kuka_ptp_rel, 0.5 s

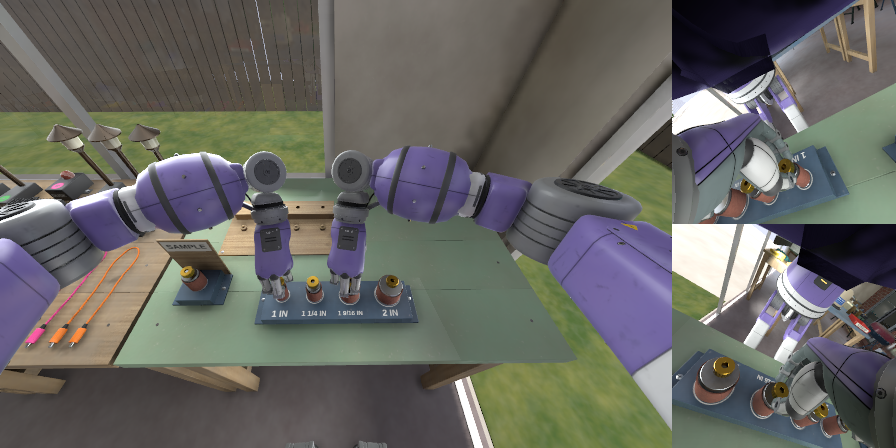R joints 95 22 -86 88 110 -96 -104, 379 -31 100, 0 1 -100, -99 16 0, 20, tips 15 29 125, 24 65 125, 6 64 125, -10 40 66. L joints 91 37 -81 95 107 -101 -110, 378 124 98, 0 0 -100, 98 18 0, 18, tips 16 -31 124, 24 -62 125, 7 -64 125, -10 -42 57. Torso joints 462. Base. Head 0 48. Camera 152 0 528, 67 0 -74, 0 -100 0

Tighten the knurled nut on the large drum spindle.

R: PTP_REL {A1 -5.14, A2 18.51, A3 3.31, A4 20.33, A5 -11.09, A6 32.70, A7 52.08}
R: GRIP(2.3)
R: SET_thumb({thumb_x 1.2, thumb_y 12.4, thumb_z -3.5})
R: SET_index({index_x -1.0, index_y -6.7, index_z -1.6})
R: SET_middle({middle_x -0.9, middle_y -7.1, middle_z -1.6})
R: SET_ring({ring_x 0.0, ring_y 0.1, ring_z -5.4})
L: PTP_REL {A1 -7.25, A2 17.93, A3 5.63, A4 14.94, A5 -3.42, A6 32.40, A7 44.99}
L: GRIP(24.4)
L: SET_thumb({thumb_x 1.5, thumb_y 7.0, thumb_z 1.4})
L: SET_index({index_x 0.6, index_y -5.9, index_z 1.1})
L: SET_middle({middle_x 0.1, middle_y -5.3, middle_z 1.2})
L: SET_ring({ring_x 0.0, ring_y -0.2, ring_z 1.0})
